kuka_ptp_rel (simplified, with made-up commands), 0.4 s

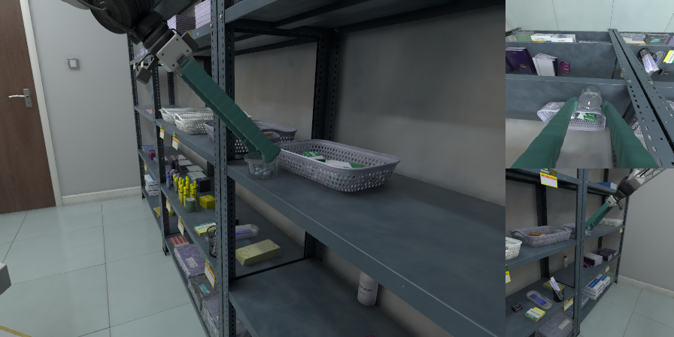R joints -16 15 102 38 27 -53, 955 373 490, 53 44 -72, -64 77 0, 81. Torso joints 192. Camera 1171 -335 644, -30 91 -27, 95 32 1

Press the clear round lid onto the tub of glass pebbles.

PTP_REL {A1 -0.57, A2 0.93, A3 -1.89, A4 -3.73, A5 1.21, A6 3.93}
GRIP(76.5)
